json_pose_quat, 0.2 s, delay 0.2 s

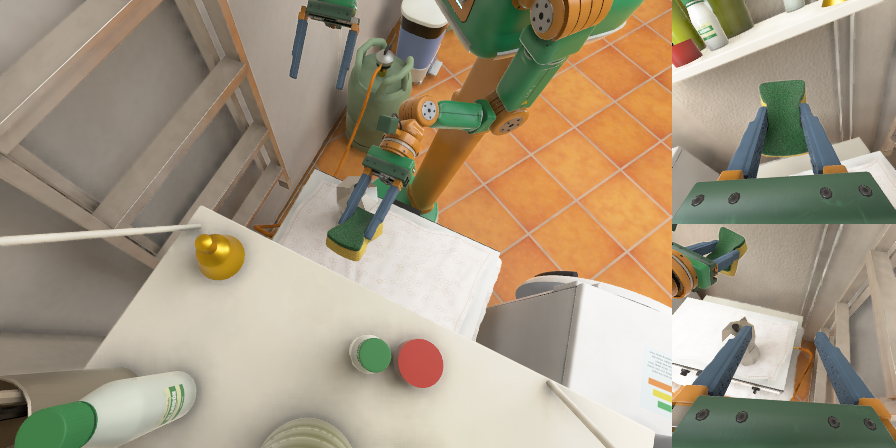R 389 31 370, 47 68 -56, 82 -58 -1, 80. L 410 323 328, 72 66 -24, 62 -76 -22, 39. Camera 514 492 849, -13 -33 -94, -95 32 2
{"right": {"position": [0.389, 0.031, 0.370], "rotation": [0.218, -0.786, -0.405, -0.413], "gripper": 0.080}, "left": {"position": [0.410, 0.323, 0.328], "rotation": [0.288, -0.761, -0.198, -0.546], "gripper": 0.039}}

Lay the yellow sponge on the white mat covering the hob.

{"right": {"rotation": [0.218, -0.787, -0.404, -0.413]}, "left": {"position": [0.360, 0.321, 0.237], "rotation": [0.168, -0.799, -0.144, -0.559], "gripper": 0.037}}
